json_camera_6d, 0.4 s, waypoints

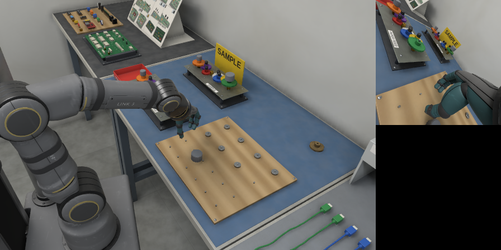R -3 16 930, -1 77 64, 60 -51 62, 39, tips 13 14 104, 20 66 105, 5 65 105. Base. Camera 669, 1 -77 -64
{"arm": {"position": [-0.003, 0.016, 0.930], "rotation": [-0.802, -0.391, 0.452, 0.598, -0.508, 0.620], "gripper": 0.039, "thumb": [0.013, 0.014, 0.104], "index": [0.020, 0.066, 0.105], "middle": [0.005, 0.065, 0.105]}, "base": [0.000, 0.000, 0.000]}

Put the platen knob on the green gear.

{"arm": {"position": [0.025, 0.067, 0.902], "rotation": [-0.777, -0.405, 0.482, 0.629, -0.486, 0.607], "gripper": 0.039, "thumb": [0.013, 0.014, 0.105], "index": [0.020, 0.066, 0.105], "middle": [0.005, 0.065, 0.105]}, "base": [0.000, 0.000, 0.000]}
